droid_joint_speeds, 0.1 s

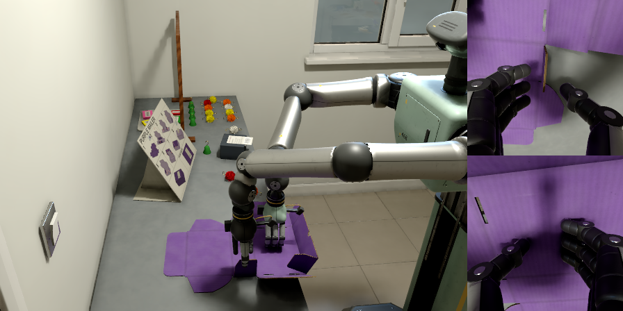R joints 86 16 -110 85 -68 -3 74, 525 -64 20, 0 0 -100, 8 100 0, 40, tips 0 -29 145, 23 28 146, 0 29 146, -23 28 147. L joints 95 4 -121 52 -70 24 48, 648 94 92, -4 1 -100, 5 100 0, 37, tips 0 28 145, 23 -26 146, 0 -26 147, -23 -26 147. Torso joints 758. Base. Camera 804 1051 981, -11 -86 -49, -99 12 1

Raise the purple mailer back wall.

[0.00, 0.00, 0.00, 0.00, 0.00, 0.00, 0.00, 0.68, 0.000, 0.000, 0.000, 0.000, 0.000, 0.000, 0.000, 0.000, 0.000, 0.000, 0.000, 0.000, -0.12, -0.02, -0.01, -0.05, 0.07, -0.06, 0.01, 0.78, 0.000, 0.000, 0.000, 0.000, 0.000, 0.000, 0.000, 0.000, 0.000, 0.000, 0.000, 0.000, 0.001, 0.000, 0.000, 0.00]
